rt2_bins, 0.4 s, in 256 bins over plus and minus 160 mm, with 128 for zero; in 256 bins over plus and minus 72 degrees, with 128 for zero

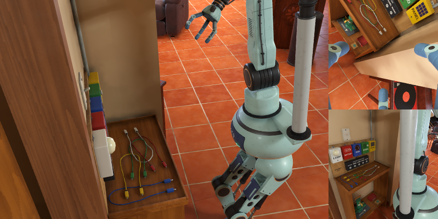R 159 -294 432, 68 23 -69, 47 -87 18, 108, tips 0 -65 146, 52 30 147, -52 30 147. Base. Camera 589 1074 966, -15 -82 -55, -98 21 -5

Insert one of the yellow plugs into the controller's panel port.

0 178 188 126 124 135 156 120 128 137 128 118 122 128 138 122 128 128 128 128
